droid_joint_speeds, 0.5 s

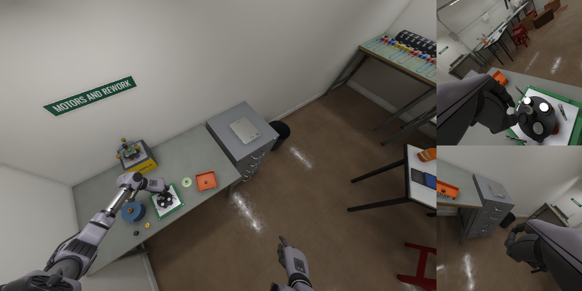R joints -44 -8 134 -2 -53 -7, 231 -251 246, 0 -1 -100, 100 0 0, 0, tips 32 78 94, 26 110 121, 5 41 64, -11 37 59, -27 36 54. L joints -9 32 80 73 -66 -86, 324 396 107, 0 0 -100, -40 92 0, 13, tips 15 -33 124, 22 -61 126, 5 -61 126, -12 -43 56, -28 -40 51. Torso joints 702. Base. Camera 223 21 1019, 47 15 -87, 31 -95 0

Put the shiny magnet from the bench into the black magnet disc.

[0.00, 0.00, 0.00, 0.00, 0.00, 0.00, 1.00, 0.000, 0.000, 0.000, 0.000, 0.000, 0.000, 0.000, 0.000, 0.000, 0.000, 0.000, 0.000, 0.000, 0.000, 0.000, 0.12, -0.10, -0.28, -0.03, 0.02, -0.19, 0.99, 0.000, 0.000, 0.000, 0.000, 0.000, 0.000, 0.000, 0.000, 0.000, 0.000, 0.000, 0.000, 0.000, 0.000, 0.000, 0.000, 0.000, 0.000, 0.000]
